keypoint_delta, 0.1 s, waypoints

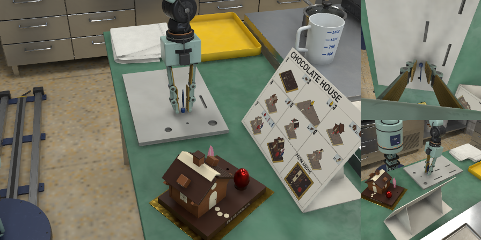R 6 865 1225, 3 99 -14, 97 0 23, 31. Camera 909, 0 61 80, 100 0 0

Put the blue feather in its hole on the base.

R501500499503500504495500501
